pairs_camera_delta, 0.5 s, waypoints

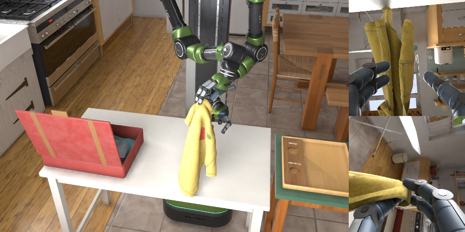R 101 -59 1464, -73 65 -24, -38 -67 -64, 0, tips 0 -5 144, 12 3 147, -12 2 145. L 191 67 1713, -21 74 -63, 95 0 -32, 50, tips 0 34 145, 12 -33 146, -12 -33 146. Base. Camera 1232, -1 -83 -56

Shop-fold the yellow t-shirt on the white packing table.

R: position x=+29 y=+10 z=-5 rotation rx=+1.3 ry=+12.9 rz=+8.0 thumb thumb_x=+0 thumb_y=+28 thumb_z=-19 index index_x=+0 index_y=-25 index_z=-15 middle middle_x=+0 middle_y=-22 middle_z=-12 | L: position x=-5 y=+17 z=+7 rotation rx=+2.2 ry=-7.1 rz=+6.5 grip=-1 index index_x=+0 index_y=+0 index_z=+0 middle middle_x=+0 middle_y=+0 middle_z=+0 | base forward=+0 left=+0 turn_left=+0.0
